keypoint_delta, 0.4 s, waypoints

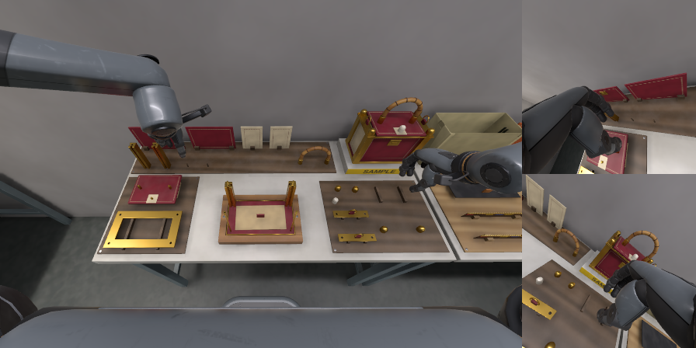R 399 476 315, 0 100 0, -1 0 100, 32, tips 17 22 123, 26 71 125, 6 71 124, -13 40 66. L -237 451 409, 1 100 0, 62 0 -79, 40, tips 17 -18 123, 26 -75 125, 6 -75 124, -13 -40 66. Base. Head 0 55. Camera 1405, 0 82 57, 100 0 0

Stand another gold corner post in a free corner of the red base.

R500500500500500496500500505t500500500i500501500r500501499 L416511557471499482525500515t500501500i500500500m500500500r500500500 B500500500 E501500
